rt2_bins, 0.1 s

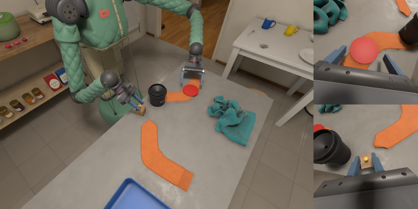R 649 -308 65, 69 21 -69, 30 -95 0, 34. L 775 38 46, 35 -66 -66, -89 -46 0, 110. Camera 1041 -668 729, -38 49 -78, 79 61 0

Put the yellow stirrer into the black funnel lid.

0 128 128 128 128 127 128 254 128 128 128 128 128 128 0
